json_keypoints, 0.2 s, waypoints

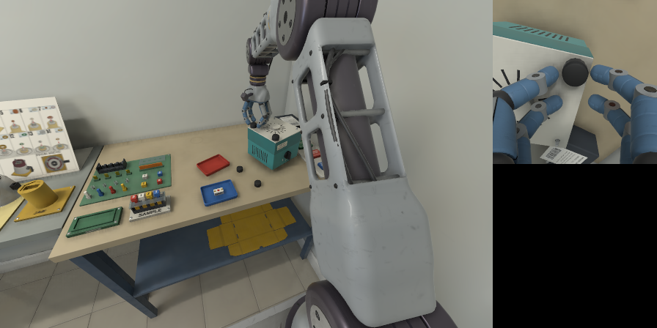R 966 -106 169, 0 0 -100, 82 57 0, 33, tips 18 -24 146, 18 24 146, -18 23 146, -18 -23 146. Base. Head -19 39. Camera 321 162 503, 74 -26 -63, -33 -94 0
{"arm": {"points": [966.3, -106.1, 289.4, 944.7, -120.8, 169.4, 987.9, -91.0, 169.5], "thumb": [18.4, -24.1, 146.3], "index": [18.4, 24.4, 146.4], "middle": [-18.4, 22.9, 146.5], "ring": [-18.4, -22.7, 146.4]}, "base": [0.0, 0.0, 0.000], "head": [-0.334, 0.677]}

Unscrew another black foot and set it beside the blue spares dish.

{"arm": {"points": [957.9, -108.5, 289.4, 932.1, -110.6, 169.4, 984.0, -106.1, 169.5], "thumb": [18.4, -23.8, 146.3], "index": [18.4, 23.8, 146.5], "middle": [-18.4, 23.9, 146.5], "ring": [-18.4, -23.3, 146.7]}}
